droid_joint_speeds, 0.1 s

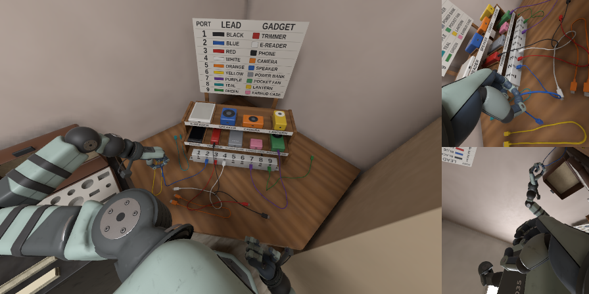R joints -5 28 129 110 23 -65 29, 229 8 1012, 12 1 99, -20 98 1, 14, tips 15 21 91, 14 58 92, 6 36 62, -9 34 55. L joints 95 137 93 130 62 -15 -108, 220 457 947, 0 -1 -100, -96 29 0, 0, tips 15 -33 91, 16 -43 92, 6 -37 53, -8 -36 47. Torso joints 739. Base. Head 40 49. Camera 110 52 1469, 50 42 -76, 64 -77 0

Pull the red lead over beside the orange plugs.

[0.00, 0.00, 0.00, 0.00, 0.00, 0.00, 0.00, 0.83, 0.000, 0.000, 0.000, 0.000, 0.000, 0.000, 0.000, 0.000, 0.000, 0.000, 0.000, 0.000, 0.02, -0.05, -0.23, 0.11, -0.09, 0.04, -0.18, 1.00, 0.000, 0.000, 0.000, 0.000, 0.000, 0.000, 0.000, 0.000, 0.000, 0.000, 0.000, 0.000, 0.000, 0.000, 0.000, 0.00, 0.00, 0.00]
